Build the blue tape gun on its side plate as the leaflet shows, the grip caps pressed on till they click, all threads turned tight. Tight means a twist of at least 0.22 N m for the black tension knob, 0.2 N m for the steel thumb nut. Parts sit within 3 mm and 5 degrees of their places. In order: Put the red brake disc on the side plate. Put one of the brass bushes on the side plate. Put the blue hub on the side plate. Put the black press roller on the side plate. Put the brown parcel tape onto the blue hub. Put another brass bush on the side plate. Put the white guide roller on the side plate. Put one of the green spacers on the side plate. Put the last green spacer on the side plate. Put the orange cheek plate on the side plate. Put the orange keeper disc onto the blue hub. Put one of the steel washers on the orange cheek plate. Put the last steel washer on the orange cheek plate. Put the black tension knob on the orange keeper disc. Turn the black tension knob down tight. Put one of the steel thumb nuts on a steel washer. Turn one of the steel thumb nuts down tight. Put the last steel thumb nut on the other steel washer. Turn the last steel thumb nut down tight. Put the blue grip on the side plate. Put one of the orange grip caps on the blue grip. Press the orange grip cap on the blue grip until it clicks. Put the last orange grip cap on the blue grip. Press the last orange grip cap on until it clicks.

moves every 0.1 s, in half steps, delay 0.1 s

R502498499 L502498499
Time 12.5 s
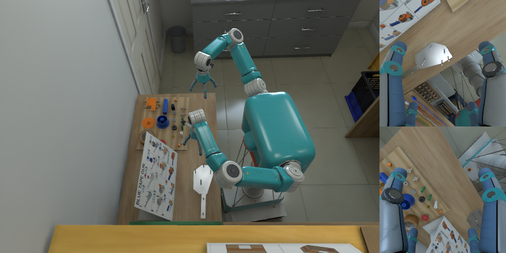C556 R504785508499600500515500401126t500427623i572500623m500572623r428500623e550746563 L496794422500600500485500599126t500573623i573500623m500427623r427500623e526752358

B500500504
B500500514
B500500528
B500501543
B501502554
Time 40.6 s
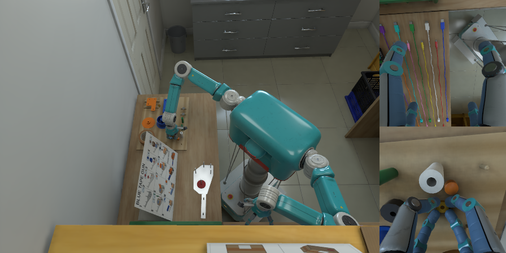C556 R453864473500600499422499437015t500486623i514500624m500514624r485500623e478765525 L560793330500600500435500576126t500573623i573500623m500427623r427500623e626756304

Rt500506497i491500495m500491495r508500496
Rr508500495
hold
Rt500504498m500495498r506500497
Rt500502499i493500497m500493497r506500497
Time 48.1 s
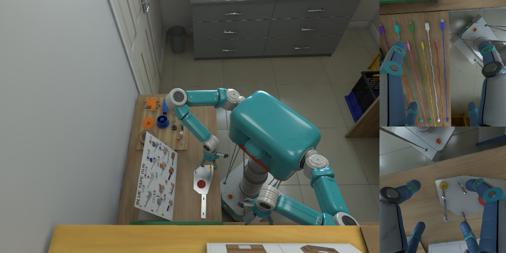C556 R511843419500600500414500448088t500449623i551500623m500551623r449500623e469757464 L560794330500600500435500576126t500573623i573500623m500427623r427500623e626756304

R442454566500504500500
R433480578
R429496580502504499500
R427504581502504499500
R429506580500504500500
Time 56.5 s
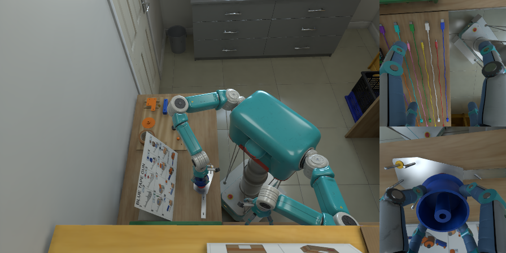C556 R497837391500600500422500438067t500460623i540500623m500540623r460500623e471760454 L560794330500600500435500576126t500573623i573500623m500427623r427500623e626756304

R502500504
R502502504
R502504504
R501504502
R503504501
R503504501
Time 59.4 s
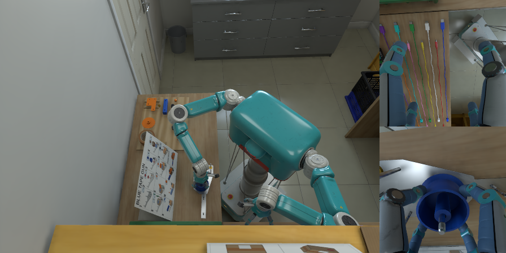C556 R497857391500600500422500438067t500460623i540500623m500540623r460500623e470772450 L560793330500600500435500576126t500573623i573500623m500427623r427500623e626756304

R503494501t500499500i501500500m500501500r499500500
R501482502t500498500i502500500m500502500r498500500
R501468502t500497500i503500500m500503500r497500500e501480506
R501464502t500496500i504500500m500504500r496500500e503474505
R501466502t500494500i506500500m500506500r494500500
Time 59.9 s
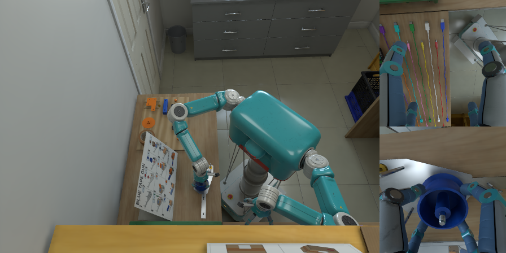C556 R498853391500600500422500437073t500457623i543500623m500543623r457500623e470770451 L560794330500600500435500576126t500573623i573500623m500427623r427500623e626756304

R500478500500502500500
hold
hold
hold
R503476501t500505500i496500500m500496500r505500500
R502454504t500512500i488500500m500488500r512500500
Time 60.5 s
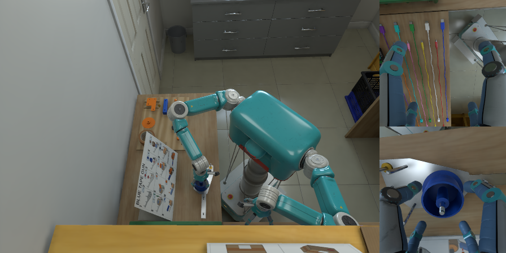C556 R497850391500600500422500438083t500452623i548500623m500548623r452500623e470767451 L560794330500600500435500576126t500573623i573500623m500427623r427500623e626756304

R497434515t500512500m500488500r512500500
R491428530t500512500i488500500m500488500r512500500
R482438557500502500500t500512500i488500500m500488500r512500500
R476456583t500508500r509500500
R470478597t500504499i493500499m500493499r507500499e488480601
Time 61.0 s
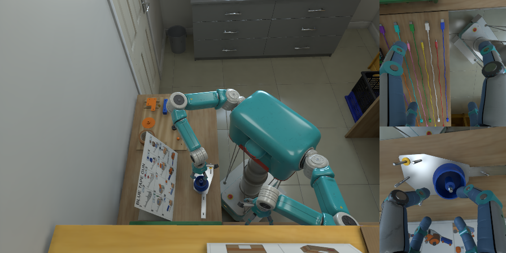C556 R495834398500600500422500438053t500468623i534500623m500534623r466500623e469758462 L560794330500600500435500576126t500573623i573500623m500427623r427500623e626756304

R468494603t500503500i497500500m500497500r502500500e491490608
R469504604502502499500t500503499i495500499m500496499r504500499e498500607
R469508604t500508497i489500496m500489496r511500496
R468508603500502500500t500501500i497500500m500497500r502500500
R468508603500502500500t500505499i492500498m500492498r507500498
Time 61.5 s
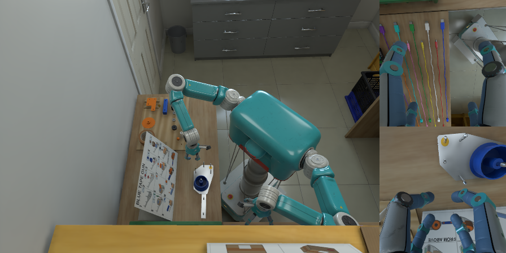C556 R486833425500600500421500439036t500475622i525500622m500525622r475500622e468756491 L560794330500600500435500576126t500573623i573500623m500427623r427500623e626756304

R468508603t500498501i501500501m500501501r499500501
R470508602500502500500t500498502i504500502m500504502r497500502
R470508602t500497502m500505502
R470508602500502500500t500498501i504500501
R468508603
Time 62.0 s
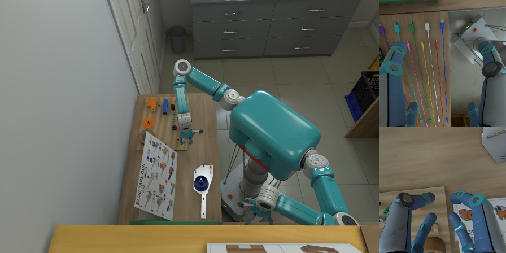C556 R476836455500600499420500440036t500475623i525500623m500525623r475500623e481761527 L560793330500600500435500576126t500573623i573500623m500427623r427500623e626756304

R467508601m500501500
R467508601502502499500
R468508603
R468508603501502502500e572510555
R466508604e566514544
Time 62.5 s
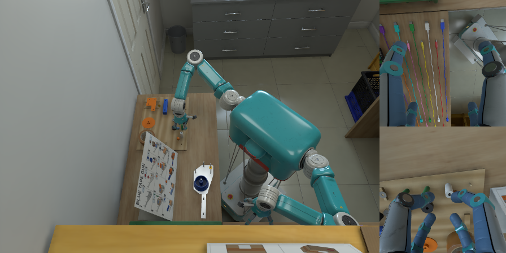C556 R468839480501600500419501442038t500474623i525500623m500526623r475500623e496762543 L560793330500600500435500576126t500573623i573500623m500427623r427500623e626756304

R467508601500502500500e557512536
R467510601
R467510601
R467508601501502502500
R469508595
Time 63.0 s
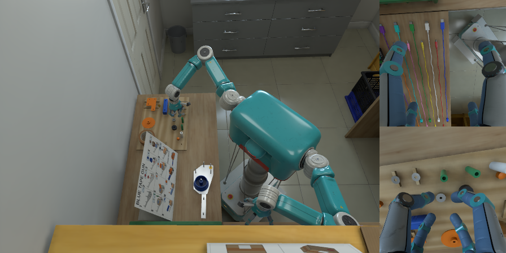C556 R459842508501600500418500443038t500474623i526500623m500526623r475500623e511765552 L560793330500600500435500576126t500573623i573500623m500427623r427500623e626756304

R473512586e512508505
R477518573e504508503
R481522558500502500500e496506500
R489526540
R493526522
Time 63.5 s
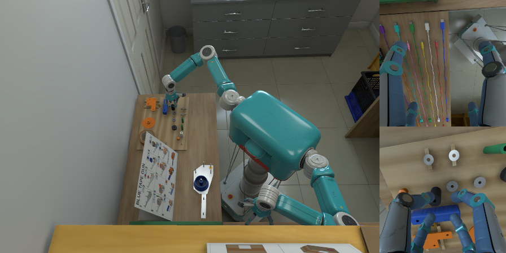C556 R452847530500600500417500444038t500474623i526500623m500526623r475500623e514766554 L560793330500600500435500576126t500573623i573500623m500427623r427500623e626756304

R497516508
R499504503
hold
hold
R502510499
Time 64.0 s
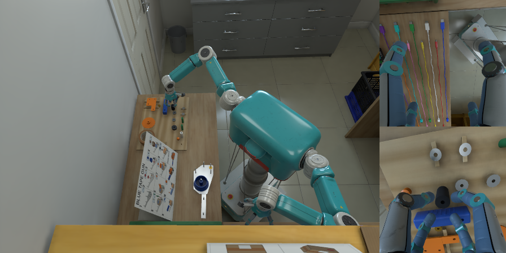C556 R451851533500600500417500444038t500474623i526500623m500526623r475500623e513766553 L560793330500600500435500576126t500573623i573500623m500427623r427500623e626756304

R503522501
R501526502
R501522502
hold
R503502501
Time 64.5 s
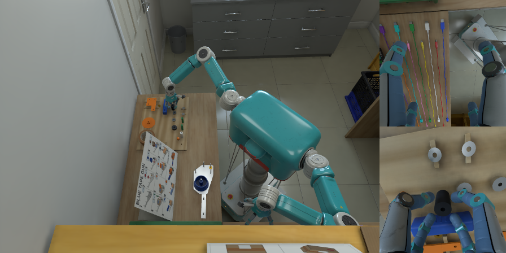C556 R451856533500600500417500444038t500474623i526500623m500526623r475500623e510766552 L560793330500600500435500576126t500573623i573500623m500427623r427500623e626756304

hold
R500498500
Rt500505500i496500500m500496500r504500500
Ri495500500m500495500r505500500
Rt500505500m500495500r505500500
Rt500505500i495500500m500495500r506500500
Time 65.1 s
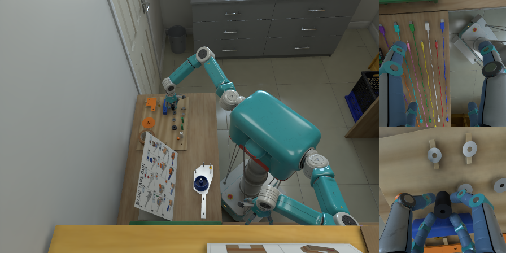C556 R451857533500600500417500444032t500478623i523500623m500523623r477500623e510766552 L560793330500600500435500576126t500573623i573500623m500427623r427500623e626756304

Rt500505500i495500500m500495500r505500500
Rt500505500i495500500m500495500r506500500
Rt500505500i495500500m500495500r506500500
Rt500503498i496500498m500495498r505500498
Rt500508496i488500494m500488494r512500494
